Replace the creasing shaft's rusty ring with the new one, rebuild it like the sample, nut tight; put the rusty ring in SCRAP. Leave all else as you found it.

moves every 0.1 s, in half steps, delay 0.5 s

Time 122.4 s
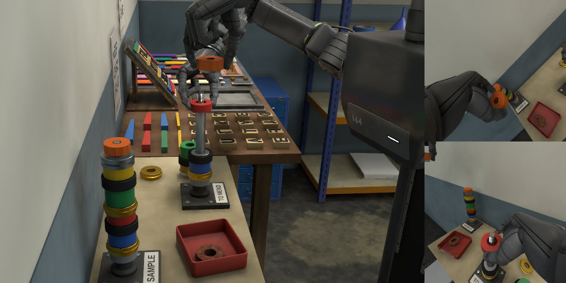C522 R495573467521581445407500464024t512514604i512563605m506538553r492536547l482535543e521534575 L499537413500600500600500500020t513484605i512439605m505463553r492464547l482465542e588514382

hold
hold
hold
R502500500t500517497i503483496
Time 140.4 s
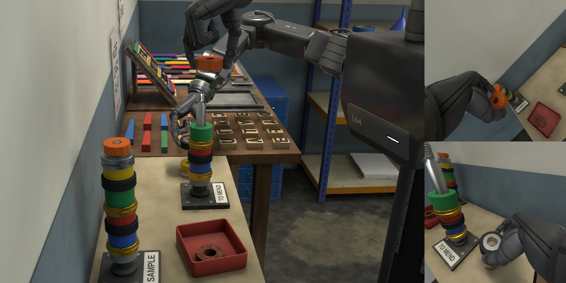C522 R489599494521581445406500465028t512509605i512565605m506536557r492534551l483533547e533555594 L499537413500600499600500500020t512483604i512439605m505463553r492464547l482465542e588514382

R518390424
R525410411
R530440409 Lt503478494
R532472417
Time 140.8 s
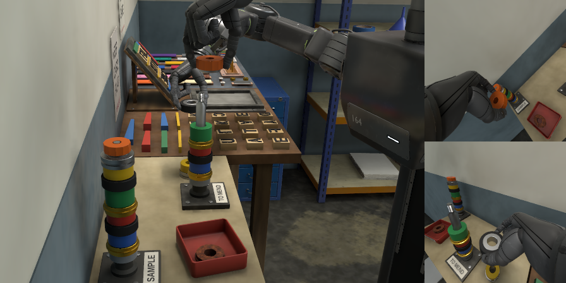C522 R489576491521581445407500464028t513510604i512565605m506536554r492534549l482533545e533550593 L499537413500600499600500500020t512483604i512439605m505463553r492464547l482465542e588514382

R526492439
R515500465
hold
hold
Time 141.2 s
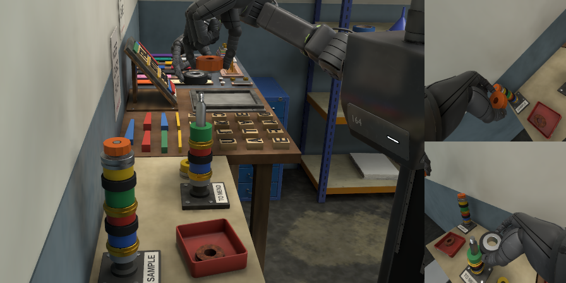C522 R492559478521581446407500464029t513510604i512565605m506537554r492535548l482533544e527538584 L499537413500600499600500500020t512483604i512439605m505463553r492464547l482465542e588514382

hold
hold
R500520500
R500540500e496508501
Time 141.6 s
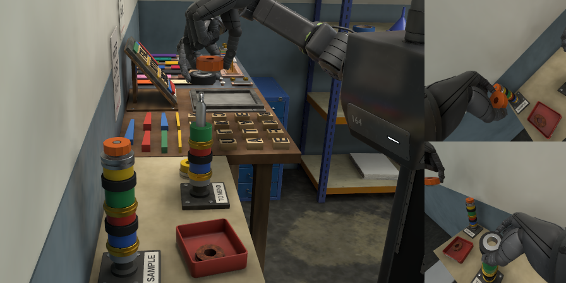C522 R495557468521581445407500464029t513510604i512565605m506537554r492535548l482533544e522532575 L499537413500600500600500500020t514484604i512439605m505463553r492464547l482465542e588514382

R500560500
R502566500
R502574500
R502576500
R502566500t500521496i503477494m500501499r500501499l500501499
